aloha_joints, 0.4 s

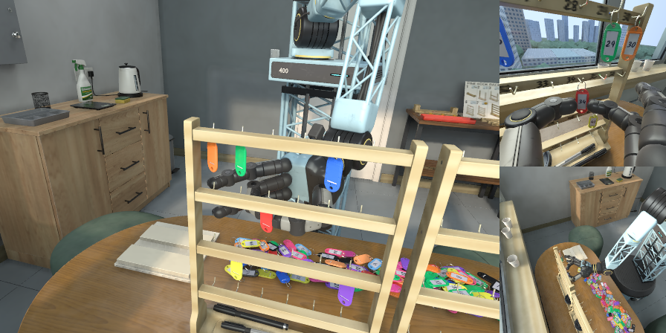R joints -38 64 -10 104 43 -65 88, 855 269 983, 98 -13 -18, -13 -99 1, 15, tips 0 -21 158, 30 99 174, 0 17 160, -30 100 173. Torso joints 647. Camera 1211 454 1227, -79 -49 -37, -54 84 4
[-0.671, 1.114, -0.178, 1.820, 0.750, -1.126, 1.536, 0.10, 0.000, -0.021, 0.158, 0.030, 0.099, 0.174, 0.000, 0.017, 0.160, -0.030, 0.100, 0.173, 0.647]

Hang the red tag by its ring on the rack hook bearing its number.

[-0.671, 1.115, -0.178, 1.820, 0.749, -1.126, 1.537, 0.09, 0.000, -0.021, 0.158, 0.030, 0.099, 0.174, 0.000, 0.017, 0.160, -0.030, 0.100, 0.173, 0.647]
